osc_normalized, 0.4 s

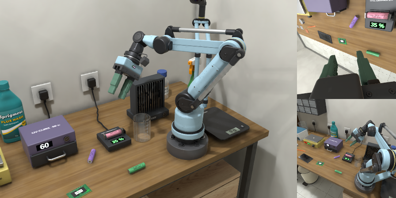R 256 39 230, 28 59 -76, -50 -58 -64, 42. Camera -74 998 738, 19 -86 -47, -98 -21 -1

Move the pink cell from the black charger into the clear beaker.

[0.010, -0.035, -0.171, -0.214, -0.259, 0.312, 0.38]
